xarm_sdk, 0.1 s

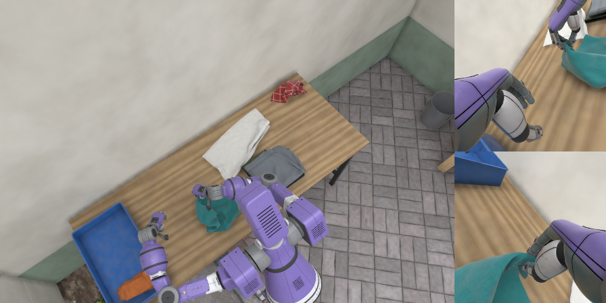R 539 111 137, 5 0 -100, 90 43 4, 0, tips 17 43 123, 21 59 126, 4 56 126, -13 50 122. L 511 356 204, -1 0 -100, -77 64 1, 41, tips 15 -19 124, 21 -75 126, 4 -75 125, -12 -75 122. Base. Camera -87 275 1983, 37 -22 -90, -59 -80 -5
right.set_servo_cartesian([538.5, 110.5, 137.1, 177.7, 1.1, 115.5])
right.set_gripper_position(0)
right.move_thumb(17.4, 42.8, 122.6)
right.move_index(20.7, 59.4, 126.3)
right.move_middle(4.0, 55.7, 125.6)
right.move_ring(-12.6, 49.7, 121.6)
left.set_servo_cartesian([510.8, 356.4, 203.7, 179.3, -0.2, -129.5])
left.set_gripper_position(362)
left.move_thumb(14.9, -19.0, 124.1)
left.move_index(21.2, -74.9, 125.7)
left.move_middle(3.9, -74.8, 125.5)
left.move_ring(-12.3, -75.5, 121.5)
base.move(0.0, 0.0, 0.0)

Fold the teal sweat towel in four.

right.set_servo_cartesian([553.9, 104.9, 171.5, 175.6, 2.0, 115.2])
right.move_thumb(20.6, 75.7, 103.5)
right.move_index(19.3, 32.7, 114.2)
right.move_middle(4.9, 43.5, 119.4)
right.move_ring(-12.6, 50.1, 121.7)
left.move_thumb(15.1, -18.8, 124.1)
left.move_index(21.1, -74.9, 125.7)
left.move_middle(4.0, -74.6, 125.4)
left.move_ring(-12.3, -75.9, 121.5)
base.move(-0.1, 0.2, 0.0)
